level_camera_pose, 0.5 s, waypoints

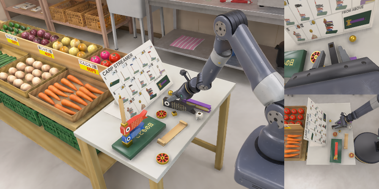R 72 879 1170, -65 64 40, 53 0 85, 46. Base. Camera 948, -6 59 81, 100 10 0
R518720543435564540553500585046 B500500500

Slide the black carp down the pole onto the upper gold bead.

R515727544
